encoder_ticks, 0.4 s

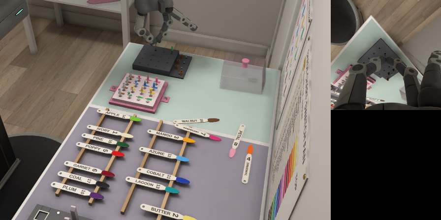R joints -42 34 -13 112 7 37 -35, 506 277 72, 6 5 -100, 72 69 8, 0, tips 0 -13 176, 30 120 161, 0 10 178, -30 123 159. Torso joints 758. Base. Camera 799 -741 739, -18 71 -68, 96 26 3
1565,2433,1895,3319,2124,2466,1648,0,0,-13,176,30,120,161,0,10,178,-30,123,159,758,0,0,2048

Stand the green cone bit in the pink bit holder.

1624,2365,1871,3373,2118,2488,1556,0,0,-12,175,30,120,160,0,7,177,-30,120,162,759,0,0,2048
